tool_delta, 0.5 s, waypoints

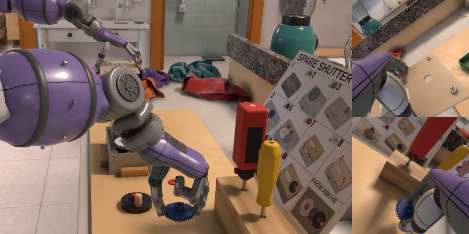R 19 366 597, 0 100 0, 99 0 11, 26, tips 15 18 125, 15 74 125, 6 45 64, -10 42 56. L -173 313 1327, 12 99 -2, -98 11 -19, 96, tips 16 16 120, 22 -112 120, 5 -113 121, -12 -111 119. Base. Camera 445, 1 33 94, 100 -3 0

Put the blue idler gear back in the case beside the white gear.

R587482466500500489485t501510499i502490499m500500500r500500500 L500500500t499492502i499511503m500502500r500506502 B500500500
